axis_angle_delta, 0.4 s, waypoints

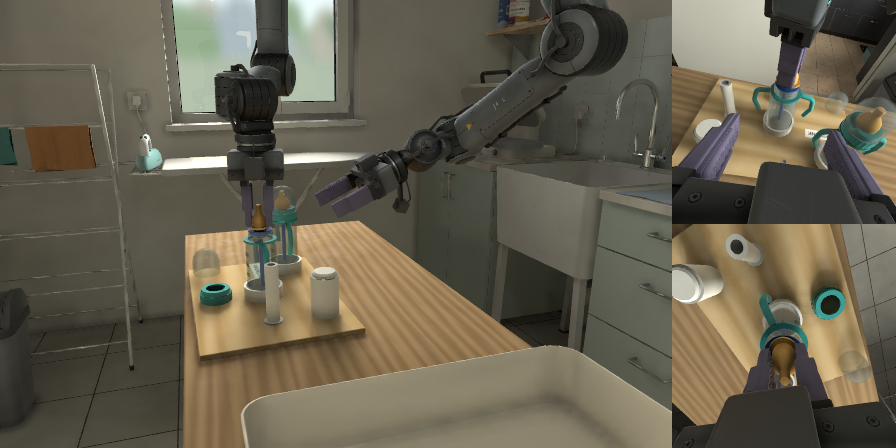R 290 -99 158, 0 0 -100, 58 -82 0, 25. L 186 -11 176, 70 -58 -42, -64 -77 0, 94. Base. Camera 943 469 375, -82 -51 -26, -52 85 -1

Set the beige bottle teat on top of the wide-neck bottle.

right position: 0.0 0.0 -0.1; rotation: -0.52 0.82 0.23 0.1; gripper: 6.8
left position: 0.0 0.0 0.0; gripper: 6.8
